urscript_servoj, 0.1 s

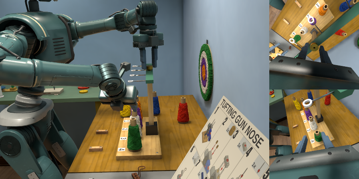R joints 63 82 -79 118 -58 47 -63, 385 -225 193, 15 73 -67, 98 -20 0, 48. L joints 97 4 -84 76 -85 99 -164, 467 -42 302, 0 0 -100, 83 55 0, 37. Torso joints 428. Base. Camera 469 -1127 494, -6 97 -26, 100 5 -5
servoj([1.1028, 1.4335, -1.3791, 2.0525, -1.0062, 0.8278, -1.1065]) # right
rq_move(143) # right
servoj([1.6975, 0.0782, -1.4618, 1.3255, -1.4777, 1.7202, -2.8636]) # left
rq_move(168) # left
set_torso([0.428])
set_base([0.000, 0.000, 0.0000])

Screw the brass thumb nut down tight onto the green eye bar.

servoj([1.7028, 0.0780, -1.4660, 1.3237, -1.4711, 1.7183, -2.6380]) # left
